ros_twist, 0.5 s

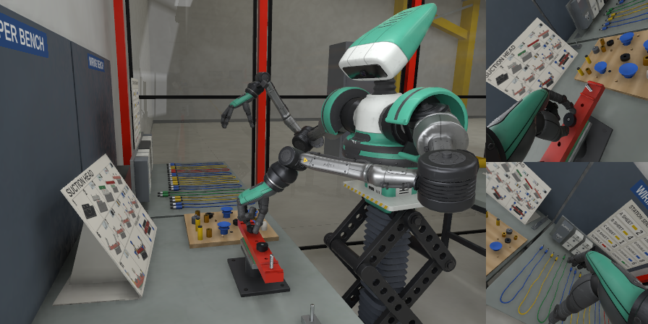R 376 -480 305, 0 0 -100, 100 0 0, 96, tips 15 -12 123, 21 106 124, 4 106 125, -13 107 122, -28 104 102. L 463 125 99, 1 -1 -100, -87 50 -1, 3, tips 0 -35 124, 31 -61 126, 6 -44 70, -10 -41 62, -22 -40 56. Base. Camera 687 1006 463, -21 -96 -20, -98 22 1

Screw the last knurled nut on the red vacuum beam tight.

right_twist: {linear: {x: 0.000, y: 0.000, z: 0.000}, angular: {x: 0.00, y: 0.00, z: 0.00}}
right_gripper: {position: 0.096}
right_thumb: {thumb_x: 0.000, thumb_y: 0.000, thumb_z: 0.000}
right_index: {index_x: 0.000, index_y: 0.000, index_z: 0.000}
right_middle: {middle_x: 0.000, middle_y: 0.000, middle_z: 0.000}
right_ring: {ring_x: 0.000, ring_y: 0.000, ring_z: 0.000}
right_little: {little_x: 0.000, little_y: 0.000, little_z: 0.000}
left_twist: {linear: {x: 0.001, y: 0.000, z: -0.001}, angular: {x: 0.00, y: 0.00, z: 0.00}}
left_gripper: {position: 0.019}
left_thumb: {thumb_x: 0.035, thumb_y: 0.022, thumb_z: 0.000}
left_index: {index_x: -0.034, index_y: -0.019, index_z: 0.000}
left_middle: {middle_x: 0.000, middle_y: 0.000, middle_z: 0.000}
left_ring: {ring_x: 0.000, ring_y: 0.000, ring_z: 0.000}
left_little: {little_x: 0.000, little_y: 0.000, little_z: 0.000}
cmd_vel: {linear: {x: 0.000, y: 0.000}, angular: {z: 0.000}}
